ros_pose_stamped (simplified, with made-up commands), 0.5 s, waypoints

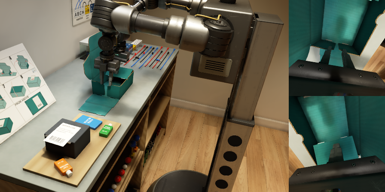R 544 -88 80, 9 0 -100, 100 2 9, 0. L 533 70 84, 2 0 -100, -100 -2 -2, 33. Base. Camera 49 1160 663, 22 -85 -47, -95 -29 8
right_pose: {position: {x: 0.5439, y: -0.0878, z: 0.0802}, orientation: {x: 0.700, y: 0.713, z: 0.031, w: 0.031}}
right_gripper: {position: 0.0000}
left_pose: {position: {x: 0.5329, y: 0.0704, z: 0.0841}, orientation: {x: -0.713, y: 0.701, z: -0.006, w: 0.005}}
left_gripper: {position: 0.0334}
base: {forward: 0.0000, left: 0.0000, turn_left: 0.000}

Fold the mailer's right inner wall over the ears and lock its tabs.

right_pose: {position: {x: 0.5596, y: -0.1100, z: 0.0440}, orientation: {x: 0.693, y: 0.706, z: 0.105, w: 0.105}}
left_pose: {position: {x: 0.5332, y: 0.0726, z: 0.0705}, orientation: {x: -0.712, y: 0.702, z: 0.001, w: -0.002}}
left_gripper: {position: 0.0353}
base: {forward: 0.0000, left: 0.0000, turn_left: 0.001}
